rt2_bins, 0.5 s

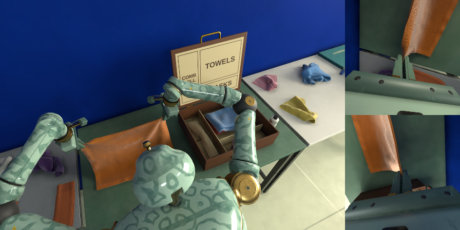R 562 -119 210, 19 21 -96, 98 0 20, 3. L 564 270 209, 20 -15 -97, -98 0 -20, 4. Base. Camera -30 48 924, 62 -22 -75, -38 -92 -5

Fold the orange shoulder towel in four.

0 155 128 106 129 134 127 255 155 128 106 128 136 129 247 128 128 128
